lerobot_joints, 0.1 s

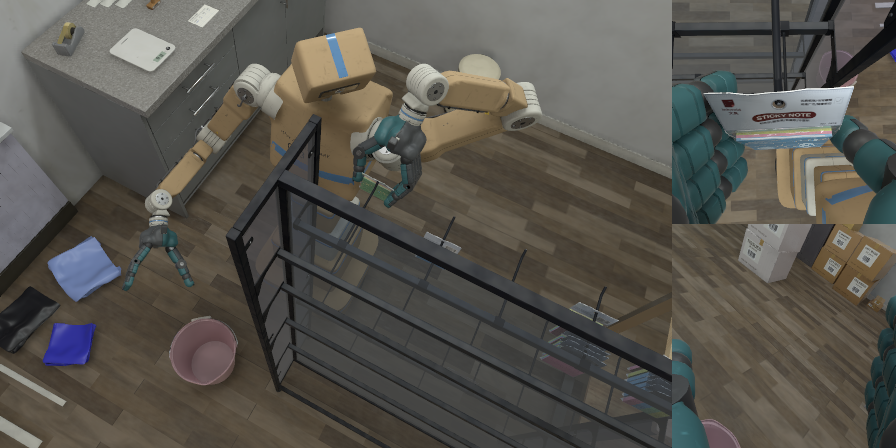R joints 5 29 94 85 -36 11, 629 -265 903, 81 54 -23, 59 -72 38, 156, tips 0 -96 181, 43 93 184, 14 93 184, -14 93 184, -43 93 184. L joints 65 138 129 -34 85 -46, 247 267 1381, 55 -7 -83, -2 -100 7, 74, tips 0 52 180, 43 -48 183, 14 -48 183, -14 -48 183, -43 -48 183. Torso joints 509. Camera 895 418 2385, -44 -17 -88, -46 88 6
{"right_j1.pos": 5.4, "right_j2.pos": 29.4, "right_j3.pos": 94.4, "right_j4.pos": 84.7, "right_j5.pos": -36.5, "right_j6.pos": 10.5, "right_grip.pos": 100, "right_thumb_x.pos": 0.0, "right_thumb_y.pos": -95.8, "right_thumb_z.pos": 180.6, "right_index_x.pos": 42.7, "right_index_y.pos": 92.9, "right_index_z.pos": 183.7, "right_middle_x.pos": 14.2, "right_middle_y.pos": 92.9, "right_middle_z.pos": 183.7, "right_ring_x.pos": -14.2, "right_ring_y.pos": 92.9, "right_ring_z.pos": 183.7, "right_little_x.pos": -42.7, "right_little_y.pos": 92.9, "right_little_z.pos": 183.7, "left_j1.pos": 65.3, "left_j2.pos": 138.1, "left_j3.pos": 129.3, "left_j4.pos": -33.9, "left_j5.pos": 85.2, "left_j6.pos": -45.8, "left_grip.pos": 48, "left_thumb_x.pos": 0.0, "left_thumb_y.pos": 52.5, "left_thumb_z.pos": 180.2, "left_index_x.pos": 42.7, "left_index_y.pos": -47.8, "left_index_z.pos": 183.3, "left_middle_x.pos": 14.2, "left_middle_y.pos": -47.8, "left_middle_z.pos": 183.3, "left_ring_x.pos": -14.2, "left_ring_y.pos": -47.9, "left_ring_z.pos": 183.3, "left_little_x.pos": -42.7, "left_little_y.pos": -47.8, "left_little_z.pos": 183.3, "t1.pos": 508.7}

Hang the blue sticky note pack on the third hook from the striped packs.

{"right_j1.pos": 5.6, "right_j2.pos": 29.3, "right_j3.pos": 94.3, "right_j4.pos": 84.6, "right_j5.pos": -36.5, "right_j6.pos": 10.6, "right_grip.pos": 100, "right_thumb_x.pos": 0.0, "right_thumb_y.pos": -95.8, "right_thumb_z.pos": 180.6, "right_index_x.pos": 42.7, "right_index_y.pos": 92.8, "right_index_z.pos": 183.7, "right_middle_x.pos": 14.2, "right_middle_y.pos": 92.8, "right_middle_z.pos": 183.7, "right_ring_x.pos": -14.2, "right_ring_y.pos": 92.8, "right_ring_z.pos": 183.7, "right_little_x.pos": -42.7, "right_little_y.pos": 92.8, "right_little_z.pos": 183.7, "left_j1.pos": 66.6, "left_j2.pos": 139.9, "left_j3.pos": 126.6, "left_j4.pos": -31.5, "left_j5.pos": 88.7, "left_j6.pos": -48.0, "left_grip.pos": 38, "left_thumb_x.pos": 0.0, "left_thumb_y.pos": 41.7, "left_thumb_z.pos": 178.5, "left_index_x.pos": 42.7, "left_index_y.pos": -43.2, "left_index_z.pos": 182.7, "left_middle_x.pos": 14.2, "left_middle_y.pos": -43.2, "left_middle_z.pos": 182.7, "left_ring_x.pos": -14.2, "left_ring_y.pos": -42.2, "left_ring_z.pos": 182.7, "left_little_x.pos": -42.7, "left_little_y.pos": -43.2, "left_little_z.pos": 182.7, "t1.pos": 508.7}
